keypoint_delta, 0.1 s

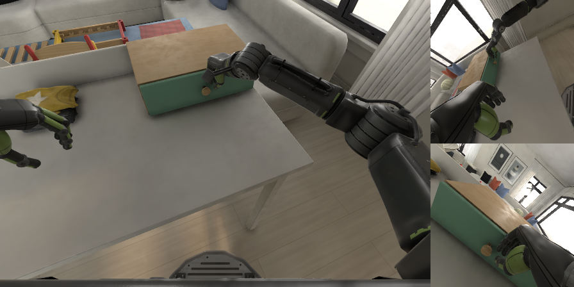R -2 420 554, -13 96 25, -45 -29 85, 7, tips 15 35 124, 21 58 125, 4 57 125, -12 59 121, -28 61 109. L -313 316 211, 1 100 0, -65 0 -76, 42, tips 15 -19 124, 21 -75 125, 4 -75 126, -13 -76 122, -28 -77 109. Base. Head 0 54. Camera 1378, 0 81 59, 100 0 0

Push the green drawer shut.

R499502504508504481493496511t500493500i500508500m499522502r500507500l500508500 L500500501496501497502501504t500500500i500500500m500500500r500500500l500500500 B500500500
